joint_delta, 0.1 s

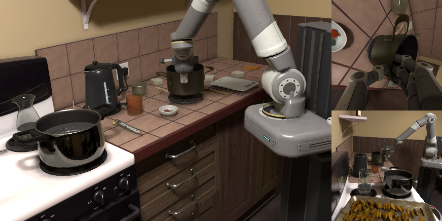R joints 14 21 -49 123 -61 27 94, 219 -543 1071, -25 -65 -72, -26 -67 70, 0, tips 0 -6 172, 30 24 178, 0 16 179, -30 24 179. Torso joints 784. Base. Camera 776 1063 1575, -26 -89 -37, -96 29 -5

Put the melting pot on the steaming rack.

R478483484495484528491500t500518491i500487496m500483493r500484495
